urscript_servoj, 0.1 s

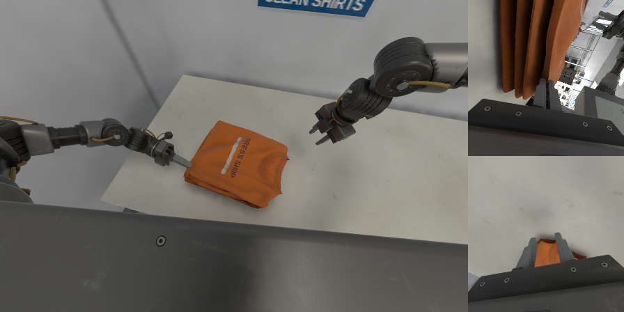R joints 103 43 -109 120 -68 -6 49, 493 -255 172, 18 10 -98, -87 -45 -21, 36. L joints 63 57 -102 99 -27 47 -59, 384 201 83, -27 -91 -31, -8 -30 95, 3. Torso joints 763. Base. Head 5 60. Camera 117 6 642, 50 4 -87, 9 -100 0
servoj([1.7971, 0.7484, -1.9053, 2.0998, -1.1925, -0.1000, 0.8473]) # right
rq_move(171) # right
servoj([1.1059, 0.9984, -1.7764, 1.7294, -0.4671, 0.8199, -1.0303]) # left
rq_move(247) # left
set_torso([0.763])
set_base([0.000, 0.000, 0.0000])
set_head([0.0878, 1.0462])

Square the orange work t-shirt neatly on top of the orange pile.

servoj([1.1051, 0.9979, -1.7777, 1.7250, -0.4676, 0.8232, -1.0338]) # left
rq_move(241) # left
set_base([0.000, 0.000, -0.0004])
set_head([0.0866, 1.0461])
